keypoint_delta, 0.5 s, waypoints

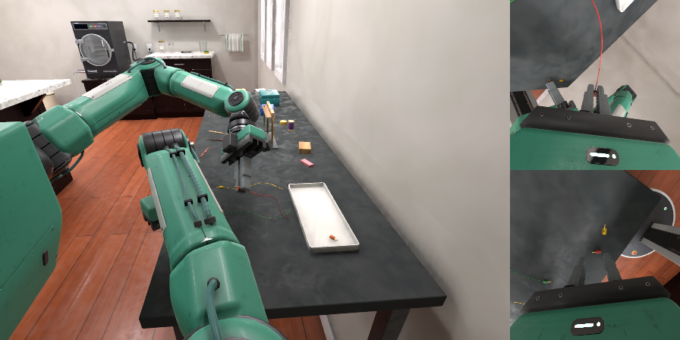R -158 400 422, 0 100 0, -75 0 -66, 34. L -28 300 479, 3 56 -83, 62 -66 -42, 7. Camera 436, 0 48 88, 100 1 0

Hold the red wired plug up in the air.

R502508495500500502500501502 L500500500496504503504496497
